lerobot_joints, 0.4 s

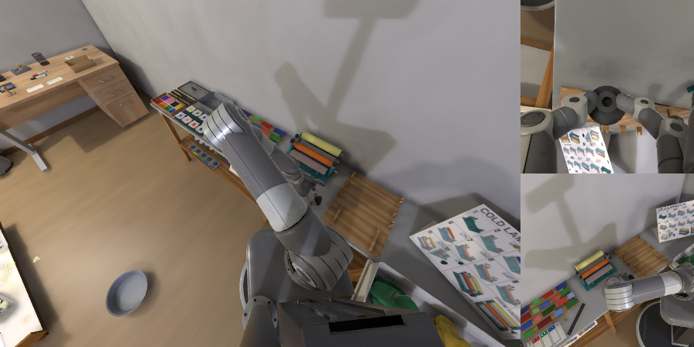R joints -39 61 -41 128 3 26 17, 369 -166 51, -26 -57 -78, 91 -41 0, 19, tips 0 -23 175, 30 107 171, 0 20 177, -30 93 177. Torso joints 847. Base. Camera 10 151 897, 54 -5 -84, -8 -100 0
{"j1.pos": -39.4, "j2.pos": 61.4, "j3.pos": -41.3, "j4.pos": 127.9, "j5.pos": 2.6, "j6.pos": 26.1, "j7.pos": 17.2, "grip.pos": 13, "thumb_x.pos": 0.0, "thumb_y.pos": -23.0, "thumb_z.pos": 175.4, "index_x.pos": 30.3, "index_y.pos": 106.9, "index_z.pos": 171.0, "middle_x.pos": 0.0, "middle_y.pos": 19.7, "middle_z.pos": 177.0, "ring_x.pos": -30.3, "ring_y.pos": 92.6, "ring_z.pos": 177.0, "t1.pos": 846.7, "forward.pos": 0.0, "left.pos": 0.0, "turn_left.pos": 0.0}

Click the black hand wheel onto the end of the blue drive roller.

{"j1.pos": -37.9, "j2.pos": 63.1, "j3.pos": -39.6, "j4.pos": 126.9, "j5.pos": 3.7, "j6.pos": 24.5, "j7.pos": 17.8, "grip.pos": 3, "thumb_x.pos": 0.0, "thumb_y.pos": -13.9, "thumb_z.pos": 172.4, "index_x.pos": 30.3, "index_y.pos": 106.9, "index_z.pos": 171.5, "middle_x.pos": 0.0, "middle_y.pos": 9.1, "middle_z.pos": 173.4, "ring_x.pos": -30.3, "ring_y.pos": 94.0, "ring_z.pos": 176.0, "t1.pos": 846.8, "forward.pos": 0.0, "left.pos": 0.0, "turn_left.pos": 0.0}
